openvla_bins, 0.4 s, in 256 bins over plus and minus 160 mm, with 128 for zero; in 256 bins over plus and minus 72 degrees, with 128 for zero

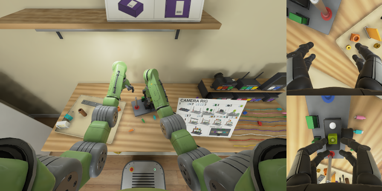R 46 36 805, -1 61 79, 32 75 -58, 34, tips 19 -25 147, 18 24 147, -18 21 146, -18 -21 146. L -147 -15 818, 0 62 79, -77 50 -39, 109, tips 19 63 147, 18 -62 147, -18 -62 146, -18 62 147. Base. Head 0 52. Camera 1617, 0 -61 -79

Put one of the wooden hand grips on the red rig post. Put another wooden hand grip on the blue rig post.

132 149 93 128 128 128 65 128 128 128 128 128 128 128 129 128 128 127 128 128 128 128 128 128 128 220 128 128 128 128 128 128 128 128 128 128 128 128 128 128 128 128 128
